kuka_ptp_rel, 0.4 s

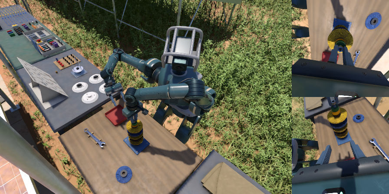R joints 113 81 -102 123 -48 58 -46, 374 -189 1025, 13 75 -65, 99 -17 0, 59. L joints 143 5 -127 92 -33 69 147, 409 -4 1045, 0 -2 -100, 100 -1 0, 16. Torso joints 324. Base. Camera 748 479 1836, -47 -52 -72, -73 69 -2

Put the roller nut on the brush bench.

R: PTP_REL {A1 0.01, A2 -0.04, A3 0.01, A4 0.01, A5 -0.01, A6 -0.01, A7 0.05}
L: PTP_REL {A1 0.84, A2 4.62, A3 1.04, A4 2.53, A5 -1.93, A6 2.20, A7 -6.89}
L: GRIP(9.4)
